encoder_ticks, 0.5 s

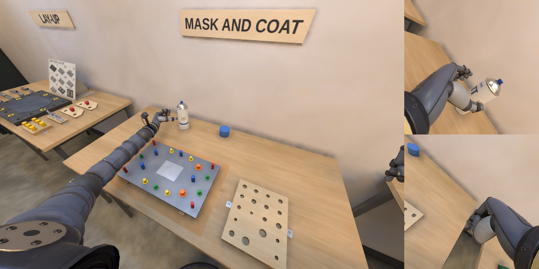R joints 94 86 -74 123 -101 77 -142, 460 -370 278, 0 0 -100, 100 0 0, 0, tips 21 44 80, 18 47 124, 6 43 75, -10 40 66, -23 39 60. L joints 33 43 -29 63 18 1 118, 747 415 132, 78 -62 -10, -62 -78 0, 80, tips 15 0 124, 21 -94 126, 4 -95 125, -12 -95 122, -28 -96 106. Torso joints 735. Base. Head 18 41. Camera 130 26 594, 72 23 -66, 31 -95 0
3113,3029,1204,3445,894,2919,429,0,21,44,80,18,47,124,6,43,75,-10,40,66,-23,39,60,2428,2535,1719,2766,2256,2061,3392,80,15,0,124,21,-94,126,4,-95,125,-12,-95,122,-28,-96,106,735,0,0,2048,2251,2518

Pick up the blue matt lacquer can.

3113,3029,1204,3445,894,2919,428,0,21,44,80,18,48,125,6,43,75,-10,40,66,-23,39,59,2550,2416,1661,2583,2238,2102,3360,80,15,0,124,21,-94,126,4,-95,125,-12,-95,122,-27,-96,107,735,0,0,2048,2251,2518
